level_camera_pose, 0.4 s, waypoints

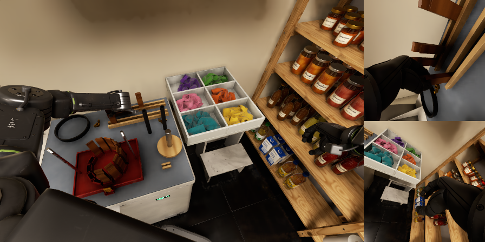R 366 416 231, -1 100 0, 13 1 99, 26, tips 13 20 105, 19 59 105, 5 59 105, -8 34 56, -18 32 50. L -348 613 517, -55 82 -16, 28 0 -96, 9, tips 12 -27 104, 20 -49 105, 5 -49 105, -8 -33 49, -18 -34 44. Base. Head 17 52. Camera 718, 0 79 61, 100 0 0
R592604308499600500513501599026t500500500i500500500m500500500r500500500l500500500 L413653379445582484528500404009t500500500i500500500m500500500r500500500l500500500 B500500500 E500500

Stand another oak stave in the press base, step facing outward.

R592604308499600500513501599027m500499500 L412642376445583489522502402000t502486495i498508497m500506497r500499499 E499500
